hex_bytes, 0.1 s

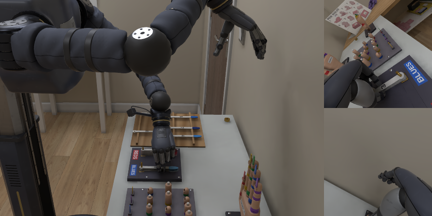R 214 274 889, 0 100 0, 100 0 -6, 96, tips 15 -12 123, 21 106 124, 4 106 125, -13 107 122, -28 104 102. L -6 675 898, 5 99 -9, -3 9 100, 3, tips 14 -33 125, 16 -57 126, 7 -44 72, -10 -40 64, -21 -39 58. Camera 699, 0 45 89, 100 0 0

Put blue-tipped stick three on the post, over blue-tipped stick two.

8008008008008008000008008008008008008008008008008008008008008008008008008008077F4800F4E7FE8198007FF7E98028007FF80F800800800800800800
